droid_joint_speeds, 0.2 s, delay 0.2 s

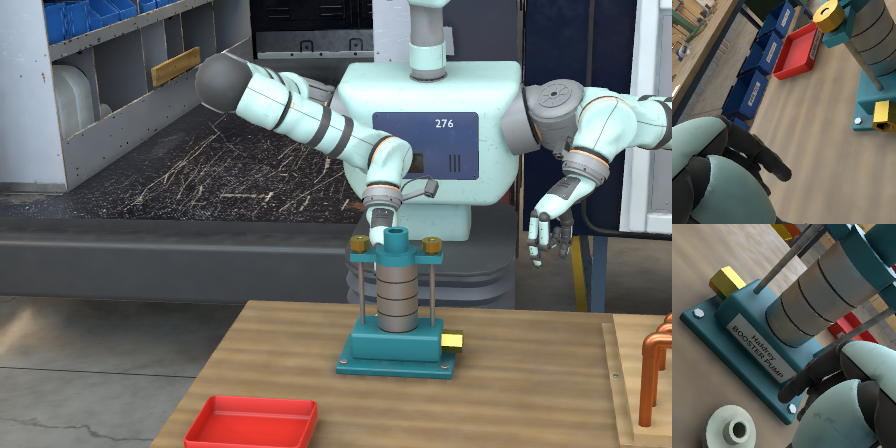R joints 117 41 -101 136 86 -96 156, 381 -33 77, 0 0 -100, 100 1 0, 29, tips 12 10 104, 12 68 106, 5 36 62. L joints 69 80 -43 116 110 -76 35, 501 218 171, 0 1 -100, -77 64 0, 25, tips 13 -13 105, 13 -65 105, 6 -37 62. Torso joints 208. Base. Camera 1831 192 673, -93 -19 -32, -19 98 -4

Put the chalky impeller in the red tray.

[-0.23, -0.13, -0.14, -0.12, -0.30, -0.01, 0.07, 0.55, 0.000, -0.007, 0.000, 0.000, 0.007, 0.000, 0.000, 0.000, 0.000, 0.00, 0.00, 0.00, 0.01, 0.00, 0.00, 0.00, 0.69, 0.000, 0.000, 0.000, 0.000, 0.000, 0.000, 0.000, 0.000, 0.000, 0.000, 0.000, 0.000, 0.00]
